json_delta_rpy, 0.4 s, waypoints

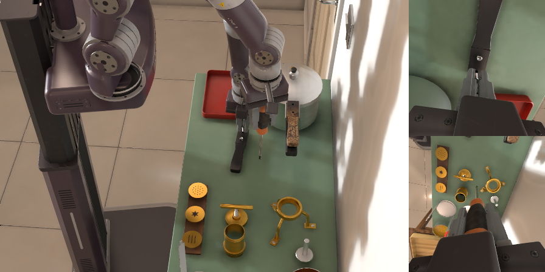R 383 -297 378, 0 0 -100, 98 20 0, 30. L 381 -23 49, -1 0 -100, -96 29 1, 8. Base. Camera 185 -1315 1534, 4 65 -76, 100 -9 -2

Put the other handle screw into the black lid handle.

{"right": {"position": {"x": 0.5, "y": -0.3, "z": -0.1}, "grip": 0.22}, "left": {"position": {"x": -0.7, "y": -2.5, "z": -7.5}, "rotation": {"roll": 0.3, "pitch": 0.0, "yaw": 0.8}, "grip": 0.00}, "base": {"forward": 0.1, "left": 0.0, "turn_left": 0.0}}
